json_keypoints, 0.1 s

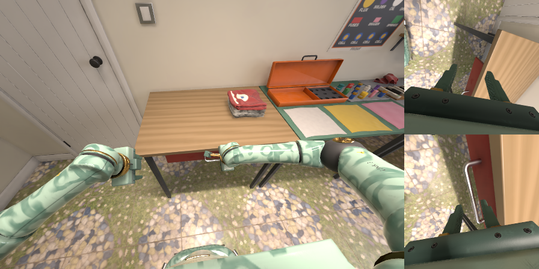R 501 -159 752, 45 -1 -89, 89 -2 45, 38. L 433 192 884, 43 -7 -90, 90 1 43, 59. Base. Head -8 48. Camera 154 -11 1346, 66 -9 -74, -14 -99 0
{"right": {"points": [446.7, -158.0, 858.9, 475.5, -158.5, 738.9, 526.7, -159.6, 765.0]}, "left": {"points": [381.6, 200.7, 992.2, 468.6, 192.9, 900.9, 397.4, 191.9, 867.2]}, "base": [0.0, 0.0, 0.000], "head": [-0.139, 0.837]}

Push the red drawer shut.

{"right": {"points": [431.5, -157.2, 879.5, 458.0, -158.1, 758.4, 513.7, -159.3, 786.7]}, "left": {"points": [381.6, 200.7, 992.4, 468.6, 192.9, 901.2, 397.4, 191.9, 867.4]}, "base": [-0.1, 0.0, 0.000]}
